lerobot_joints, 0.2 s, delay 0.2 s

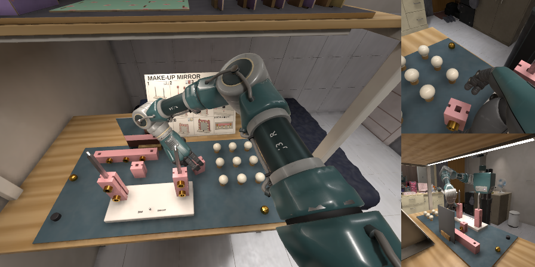R joints 102 9 -128 75 -58 104 52, 491 -109 105, 10 -46 -88, -98 -20 0, 70, tips 15 4 124, 24 89 125, 6 89 125, -10 40 66, -21 39 60. Torso joints 650. Base. Head -17 45. Camera 132 -26 594, 68 -21 -71, -29 -96 0
{"j1.pos": 101.8, "j2.pos": 9.0, "j3.pos": -128.3, "j4.pos": 74.8, "j5.pos": -58.1, "j6.pos": 103.9, "j7.pos": 51.9, "grip.pos": 73, "thumb_x.pos": 14.8, "thumb_y.pos": 4.3, "thumb_z.pos": 124.4, "index_x.pos": 23.9, "index_y.pos": 89.0, "index_z.pos": 125.3, "middle_x.pos": 6.1, "middle_y.pos": 89.3, "middle_z.pos": 125.2, "ring_x.pos": -9.7, "ring_y.pos": 40.0, "ring_z.pos": 65.9, "little_x.pos": -21.0, "little_y.pos": 38.7, "little_z.pos": 59.8, "t1.pos": 649.7, "forward.pos": 0.0, "left.pos": 0.0, "turn_left.pos": 0.0, "pan.pos": -17.2, "tilt.pos": 44.7}

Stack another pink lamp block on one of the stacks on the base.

{"j1.pos": 101.1, "j2.pos": 9.1, "j3.pos": -128.3, "j4.pos": 74.5, "j5.pos": -58.8, "j6.pos": 103.5, "j7.pos": 51.7, "grip.pos": 72, "thumb_x.pos": 14.8, "thumb_y.pos": 5.8, "thumb_z.pos": 124.4, "index_x.pos": 23.9, "index_y.pos": 87.6, "index_z.pos": 125.3, "middle_x.pos": 6.1, "middle_y.pos": 87.9, "middle_z.pos": 125.2, "ring_x.pos": -9.8, "ring_y.pos": 40.2, "ring_z.pos": 65.6, "little_x.pos": -20.8, "little_y.pos": 38.6, "little_z.pos": 59.8, "t1.pos": 649.1, "forward.pos": 0.2, "left.pos": -0.2, "turn_left.pos": 0.0, "pan.pos": -17.1, "tilt.pos": 44.7}
